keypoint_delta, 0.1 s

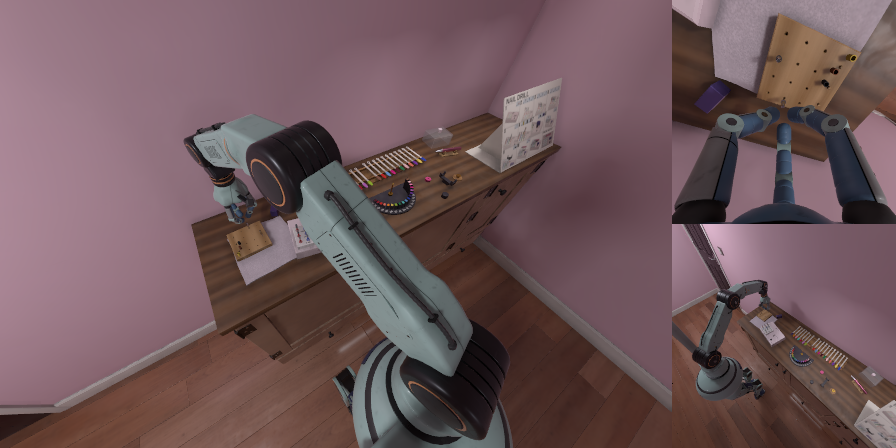R -304 556 476, 1 100 0, -92 1 -39, 12, tips 0 -14 146, 12 7 146, -12 7 146. Base. Head -31 52. Camera 645, 0 78 62, 100 0 0

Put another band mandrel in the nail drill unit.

R501512500502500503494500500t500500500i499500500m500500500 B500500500
